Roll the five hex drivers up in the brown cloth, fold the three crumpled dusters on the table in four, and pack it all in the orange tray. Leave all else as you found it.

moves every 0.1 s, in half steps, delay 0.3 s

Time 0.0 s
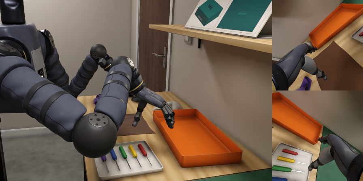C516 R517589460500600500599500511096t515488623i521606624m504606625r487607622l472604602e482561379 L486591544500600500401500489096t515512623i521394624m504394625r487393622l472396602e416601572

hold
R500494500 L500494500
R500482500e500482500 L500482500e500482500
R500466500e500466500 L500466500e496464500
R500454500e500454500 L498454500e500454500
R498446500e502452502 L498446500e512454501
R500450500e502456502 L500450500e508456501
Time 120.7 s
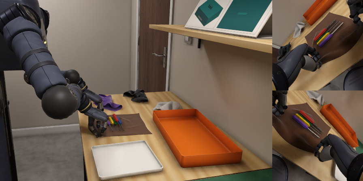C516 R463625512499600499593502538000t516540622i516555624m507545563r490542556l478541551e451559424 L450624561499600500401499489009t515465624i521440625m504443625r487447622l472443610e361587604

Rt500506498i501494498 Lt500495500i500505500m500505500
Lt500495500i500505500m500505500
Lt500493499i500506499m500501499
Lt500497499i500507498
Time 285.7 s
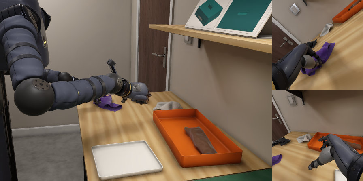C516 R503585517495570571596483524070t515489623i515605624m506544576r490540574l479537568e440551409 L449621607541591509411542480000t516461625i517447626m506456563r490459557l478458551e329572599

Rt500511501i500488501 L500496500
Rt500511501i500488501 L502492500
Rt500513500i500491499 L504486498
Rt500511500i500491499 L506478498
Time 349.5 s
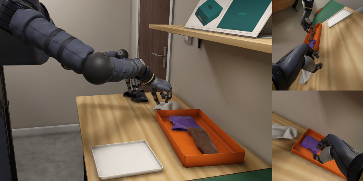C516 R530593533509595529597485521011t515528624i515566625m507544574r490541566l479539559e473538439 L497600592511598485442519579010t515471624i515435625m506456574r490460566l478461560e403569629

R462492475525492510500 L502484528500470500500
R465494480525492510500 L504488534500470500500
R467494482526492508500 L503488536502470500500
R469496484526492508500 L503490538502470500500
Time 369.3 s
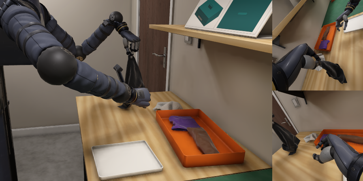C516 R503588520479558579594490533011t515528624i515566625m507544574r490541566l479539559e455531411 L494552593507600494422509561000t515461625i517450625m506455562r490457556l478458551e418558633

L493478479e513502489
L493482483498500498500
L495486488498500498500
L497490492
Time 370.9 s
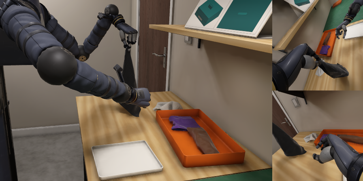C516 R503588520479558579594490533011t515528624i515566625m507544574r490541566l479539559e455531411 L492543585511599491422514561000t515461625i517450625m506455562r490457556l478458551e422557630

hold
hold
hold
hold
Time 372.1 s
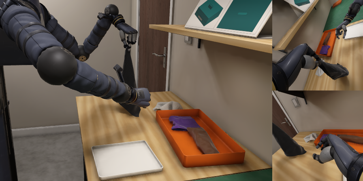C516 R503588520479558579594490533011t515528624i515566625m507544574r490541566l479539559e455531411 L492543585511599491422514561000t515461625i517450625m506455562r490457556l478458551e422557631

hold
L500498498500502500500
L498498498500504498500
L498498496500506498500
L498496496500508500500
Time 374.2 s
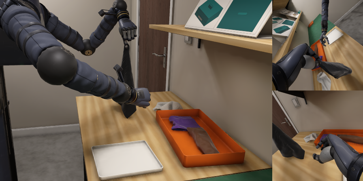C516 R503588520479558579594490533011t515528624i515566625m507544574r490541566l479539559e455531411 L489538576512599493475510596000t513461625i517450625m506455562r490457556l478458551e432547631

L497500490500526496500e512486499
L497500488502526498500e512476507
L497500490502528498500e512478505
L495498490502528496500e512478503
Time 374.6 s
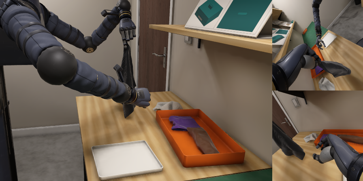C516 R503588520479558579594490533011t515528624i515566625m507544574r490541566l479539559e455531411 L489538574513599491495510599000t512459624i518451625m506455562r490457556l478458551e434544632

L495500490502528496500e512476503
L497500490502528498500e512478501
L497500490500528498500e514480497
L497500490500526498500e512478499
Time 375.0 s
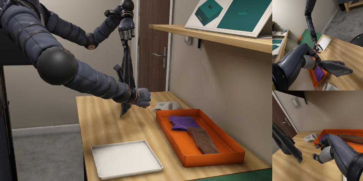C516 R503588520479558579594490533011t515528624i515566625m507544574r490541566l479539559e455531411 L488538571513599491516507598000t511459624i518451625m506455562r490457556l478458551e436539633

L497500490502526496500e514478497
L497498490502528496500e516476495
L495498490502528498500e514474497
L497500490502528498500e514470499
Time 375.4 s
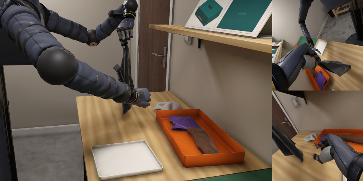C516 R503588520479558579594490533011t515528624i515566625m507544574r490541566l479539559e455531411 L487538569513599489535506593000t511458624i518451625m506455562r490457556l478458551e439534633

L497500490502528496500e512468501
L497500490502526496500e512470499
L497500492502524498500e512470497
L495500492502524498500e513480493
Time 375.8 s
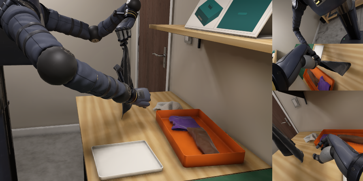C516 R503588520479558579594490533011t515528624i515566625m507544574r490541566l479539559e455531411 L486538567512598488554503584000t511458624i518451625m506455562r490457556l478458551e442528632

L497498492500520498500e511484493
L498500494500518498500e508484495
L498498496500514498500
L498500496502510498500e506486496
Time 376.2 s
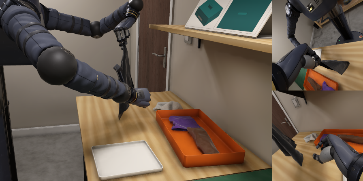C516 R503588520479558579594490533011t515528624i515566625m507544574r490541566l479539559e455531411 L486538565512598487568501573000t510458624i518451625m506455562r490457556l478458551e445523631

L498500498502506500500
L500500498500504500500
hold
hold
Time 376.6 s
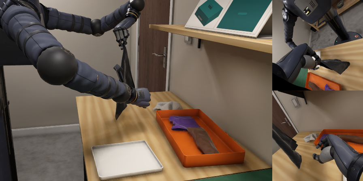C516 R503588520479558579594490533011t515528624i515566625m507544574r490541566l479539559e455531411 L485538564512598487574500568000t510458624i518451625m506455562r490457556l478458551e446520630

hold
hold
hold
hold
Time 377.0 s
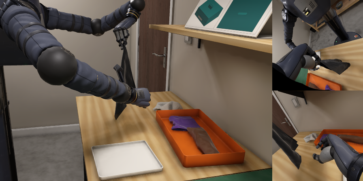C516 R503588520479558579594490533011t515528624i515566625m507544574r490541566l479539559e455531411 L486538564512598487574500567000t510458624i518451625m506455562r490457556l478458551e446520630

hold
hold
hold
hold
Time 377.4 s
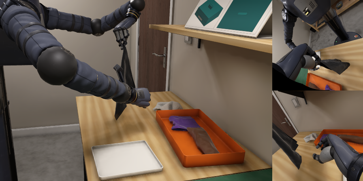C516 R503588520479558579594490533011t515528624i515566625m507544574r490541566l479539559e455531411 L486538564512598487574500567000t510458624i518451625m506455562r490457556l478458551e446521630

hold
hold
hold
hold
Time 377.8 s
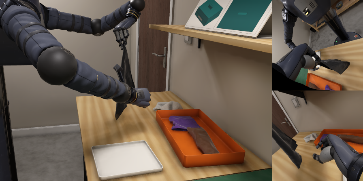C516 R503588520479558579594490533011t515528624i515566625m507544574r490541566l479539559e455531411 L486538564512598487574500567000t510458624i518451625m506455562r490457556l478458551e446521630

hold
hold
hold
hold
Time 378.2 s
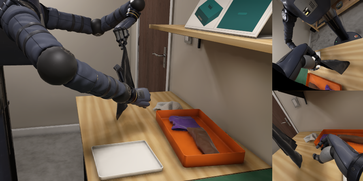C516 R503588520479558579594490533011t515528624i515566625m507544574r490541566l479539559e455531411 L486538564512598487574500567000t510458624i518451625m506455562r490457556l478458551e446521630

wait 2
R502500504502498500500t500498500i500502500
R503502510502494502500
R506506523500490502500i500501500
R510508531500484504500 L500500502
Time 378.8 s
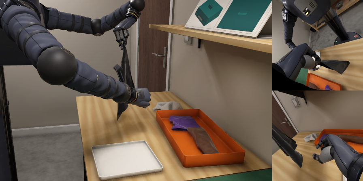C516 R503588520479557579594490533011t515528624i515566625m507544574r490541566l479539559e456531411 L486538564512598487574500567000t510458624i518451625m506455562r490457556l478458551e446521630

R513508539502480506500
R517508543502476506500
R517510547502474506500
R517510547502474504500
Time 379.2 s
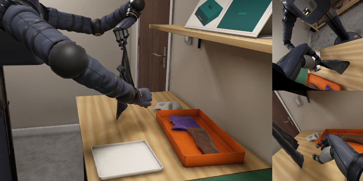C516 R504589525470556577591491541014t515526624i515567625m507544575r490541566l479539559e467524420 L485538564512598487574500567000t510458624i518451625m506455562r490457556l478458551e446521630

R517512547502474504500
R515512547502476506500
R515510549502476506500
R511510549502476506500e521516574
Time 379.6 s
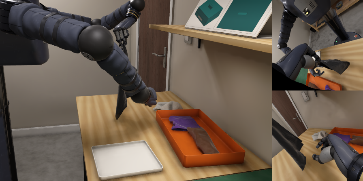C516 R507591535454553571582494557014t515526624i515567625m507544575r490541566l479539559e480518438 L486538564512598487574500567000t510458624i518451625m506455562r490457556l478458551e446521630

R507508549500478504500e514524565
R501510548498482504500e510524561
R501510550498484502500e508522563
R499512550498484502500e504528562
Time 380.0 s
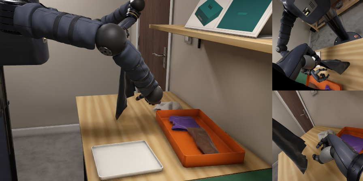C516 R509594545439550562570497571014t515526624i515567625m507544575r490541566l479539559e485521454 L486538564512598487574500567000t510458624i518451625m506455562r490457556l478458551e446520630

R499508550500482502500e499528566
R495506548500484504500e499528568
R491504541500486502500e494524552
R488502533502490502500e492522534
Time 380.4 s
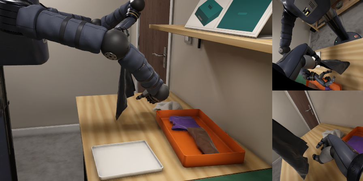C516 R509596555431549553560499580014t515526624i515567625m507544575r490541566l479539559e485526468 L485538564512598487574500567000t510458624i518451625m506455562r490457556l478458551e446521630

R490502521502494502500e492518522
R493500514e497512510
R498500506500498500500
hold
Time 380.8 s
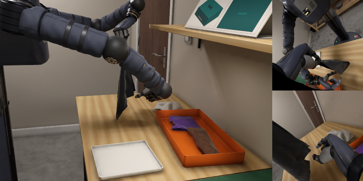C516 R507596563425547546552500585014t515526624i515567625m507544575r490541566l479539559e484531477 L486538564512598487574500567000t510458624i518451625m506455562r490457556l478458551e446520630

hold
hold
hold
R496498502
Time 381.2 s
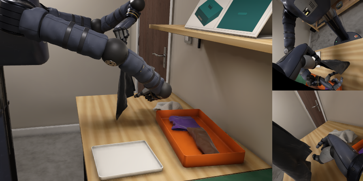C516 R506597565424547545551500586014t515526624i515567625m507544575r490541566l479539559e484532477 L486538564512598487574500567000t510458624i518451625m506455562r490457556l478458551e446521630

R492498503
R488498503
R484500503
R482500503
R482498505
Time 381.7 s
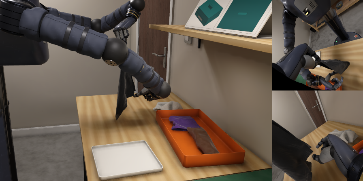C516 R504596565424547545551500586014t515526624i515567625m507544575r490541566l479539559e484531476 L486538564512598487574500567000t510458624i518451625m506455562r490457556l478458551e446521630

R482498505
R482498503
R486500501
R490500501
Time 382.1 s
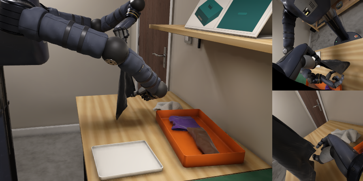C516 R501596566424547545551500586014t515526624i515567625m507544575r490541566l479539559e484530474 L486538564512598487574500567000t510458624i518451625m506455562r490457556l478458551e446521630

hold
hold
hold
R498500500t500506500i500496500
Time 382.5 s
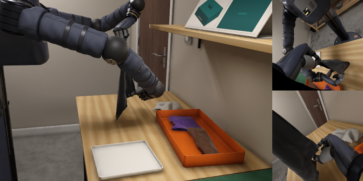C516 R498596566424547545551500586014t515526624i515567625m507544575r490541566l479539559e485530473 L485538564512598487574500567000t510458624i518451625m506455562r490457556l478458551e446521630

hold
R498500500i500496500
R498498500t500505500i500496500
Rt500504500i500496500
R498500500t500504500i500495500
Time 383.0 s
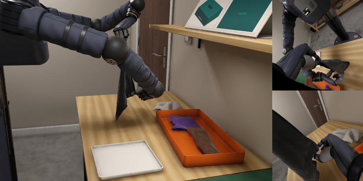C516 R498596566424547545551500586007t515532624i515563625m507544574r490541566l479539559e485530473 L486538564512598487574500567000t510458624i518451625m506455562r490457556l478458551e446521630

Rt500505500i501495500
Rt500505500i501495500
Rt500505500i501495500
Rt500505500i500495500
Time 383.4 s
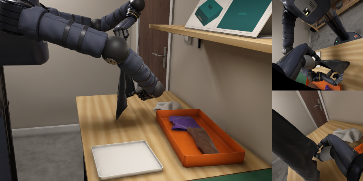C516 R498596566424547545551500586000t515536625i516558625m507544575r490541566l479539559e485529472 L486538564512598487574500567000t510458624i518451625m506455562r490457556l478458551e446521630

Rt500505500i500495500
Rt500506500i501494499
Rt500507499i501493498
Rt501510496i502490497m500500499
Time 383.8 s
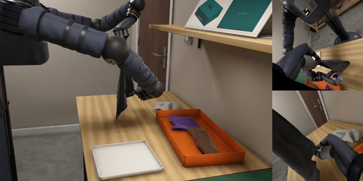C516 R498596566424547545551500586000t515540625i516554626m507544575r490541566l479539559e485529472 L486538564512598487574500567000t510458624i518451625m506455562r490457556l478458551e446521630

Rt501519493i503481492m500500497r500500497l500500498
Rt503526490i505475489
Rm500500497r500500497l501500497
Rt504523491i502476489m500500497r500500497
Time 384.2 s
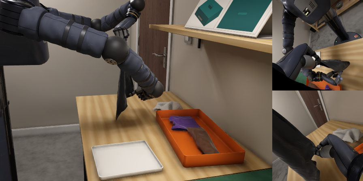C516 R498596566424547545551500586000t515541626i518553626m507544573r490541565l479539559e485529472 L486538564512598487574500567000t510458624i518451625m506455562r490457556l478458551e446521630

Rm500500497l501501498
Rm500500497r500500497l500500498
Rm500500497l500500498
Rm500500497r500501497l500500498
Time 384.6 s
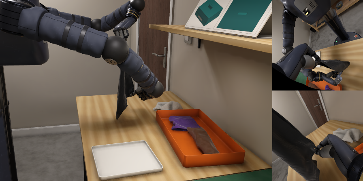C516 R498596566424547545551500586000t511543625i517552626m507544569r490541561l479540556e485529472 L486538564512598487574500567000t510458624i518451625m506455562r490457556l478458551e446521630

Rm500500497l500501498
Rm500500497r500501497l500501498
Rr500501498
Rm500501498l500501499
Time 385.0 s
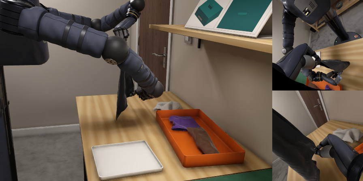C516 R498596566424547545551500586000t511543625i517552626m507544566r490541558l479540553e485529472 L486538564512598487574500567000t510458624i518451625m506455562r490457556l478458551e446521630

Rr500501499l500501499e493518487
Re487532479
Re485538479
Re485536483
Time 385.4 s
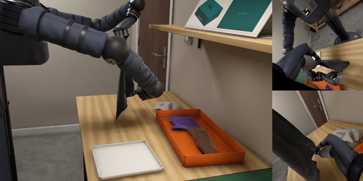C516 R498596566424547545551500586000t511543625i517552626m507545563r490542556l478541551e484531471 L486538564512598487574500567000t510458624i518451625m506455562r490457556l478458551e446520630

Re483536485
Re483536487
Re481538491
Re480538493
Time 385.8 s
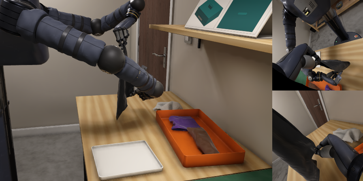C516 R498596566424547545551500586000t511543625i517552626m507545563r490542556l478542551e481539467 L486538564512598487574500567000t510458624i518451625m506455562r490457556l478458551e446520630

Re478538496
Re476540498
Re476538502
Re476538506
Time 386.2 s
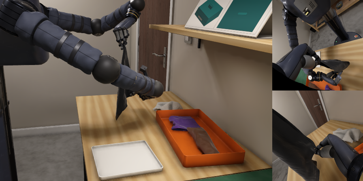C516 R498596566424547545551500586000t511543625i517552626m507545563r490542556l478542551e477547466 L486538564512598487574500567000t510458624i518451625m506455562r490457556l478458551e446521630

Re473538508
R500500500
hold
hold
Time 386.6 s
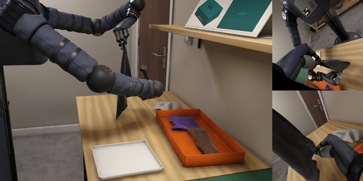C516 R498596566424547545551500586000t511543625i517552626m507545563r490542556l478542551e471555467 L486538564512598487574500567000t510458624i518451625m506455562r490457556l478458551e446521630

hold
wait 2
Re512482495
Re523466492
Re525462492
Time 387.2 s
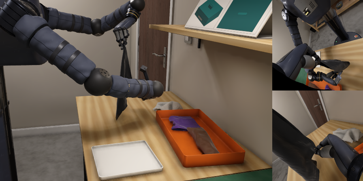C516 R498596566424547545551500586000t511543625i517552626m507545563r490542556l478542551e471556467 L486538564512598487574500567000t510458624i518451625m506455562r490457556l478458551e446521630

Re524462496
Re522462500
Re522462504
Re520462505
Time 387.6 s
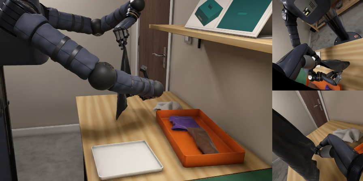C516 R498596566424547545551500586000t511543625i517552626m507545563r490542556l478542551e476548466 L486538564512598487574500567000t510458624i518451625m506455562r490457556l478458551e446521630

Re520464507
Re517464509
Re517464513
Re515464515
